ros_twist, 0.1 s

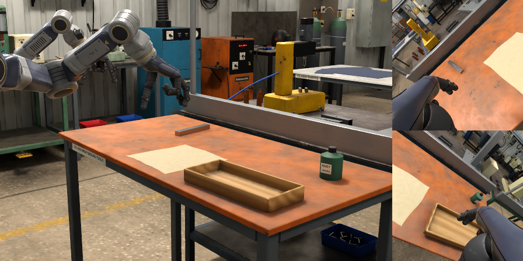R 539 -245 246, 0 0 -100, 100 0 0, 96, tips 15 -12 123, 24 105 124, 6 106 125, -10 39 71, -22 39 65. L 530 266 246, 0 0 -100, -100 0 0, 96, tips 15 12 123, 23 -106 124, 6 -106 125, -10 -40 66, -22 -39 60. Base. Camera -56 -1476 499, 48 85 -23, 87 -49 0

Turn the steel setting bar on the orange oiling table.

right_twist: {linear: {x: 0.000, y: 0.000, z: 0.000}, angular: {x: 0.00, y: 0.00, z: 0.00}}
right_gripper: {position: 0.096}
right_thumb: {thumb_x: 0.000, thumb_y: 0.000, thumb_z: 0.000}
right_index: {index_x: 0.000, index_y: 0.000, index_z: 0.000}
right_middle: {middle_x: 0.000, middle_y: 0.000, middle_z: 0.000}
right_ring: {ring_x: -0.005, ring_y: 0.007, ring_z: -0.036}
right_little: {little_x: 0.000, little_y: 0.000, little_z: 0.000}
left_twist: {linear: {x: 0.000, y: 0.000, z: 0.000}, angular: {x: 0.00, y: 0.00, z: 0.00}}
left_gripper: {position: 0.096}
left_thumb: {thumb_x: 0.000, thumb_y: 0.000, thumb_z: 0.000}
left_index: {index_x: 0.000, index_y: 0.000, index_z: 0.000}
left_middle: {middle_x: 0.000, middle_y: 0.000, middle_z: 0.000}
left_ring: {ring_x: 0.000, ring_y: 0.000, ring_z: 0.000}
left_little: {little_x: 0.000, little_y: 0.000, little_z: 0.000}
cmd_vel: {linear: {x: 0.000, y: 0.000}, angular: {z: 0.00}}
